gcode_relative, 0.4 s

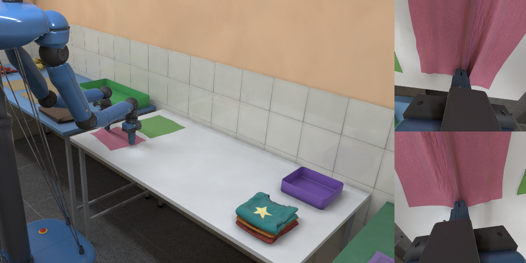R 529 -117 20, 0 1 -100, 100 0 0, 2. L 530 123 22, 0 0 -100, -100 1 0, 2. Base. Camera -638 -1684 953, 67 62 -40, 69 -72 5

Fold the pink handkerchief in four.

T1 G91 G1 X0.0 Y-0.1 Z37.7 A-0.4 B-1.6 C-0.2 S0.0
T2 G91 G1 X0.8 Y-0.6 Z36.7 A0.0 B-1.6 C0.2 S0.0
